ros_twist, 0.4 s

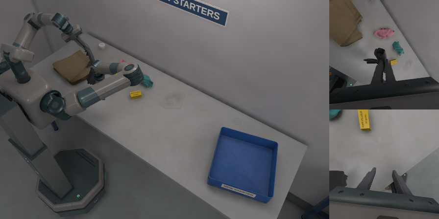R 431 -149 188, 0 0 -100, -75 -66 0, 60. L 547 87 417, 37 -22 -90, 73 -53 43, 8. Base. Camera -326 -1199 1565, 51 36 -78, 59 -81 2

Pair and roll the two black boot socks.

right_twist: {linear: {x: 0.000, y: 0.000, z: 0.000}, angular: {x: 0.00, y: 0.00, z: 0.00}}
right_gripper: {position: 0.060}
left_twist: {linear: {x: 0.101, y: 0.052, z: 0.134}, angular: {x: -0.19, y: -0.27, z: 0.40}}
left_gripper: {position: 0.008}
cmd_vel: {linear: {x: 0.000, y: 0.000}, angular: {z: 0.000}}
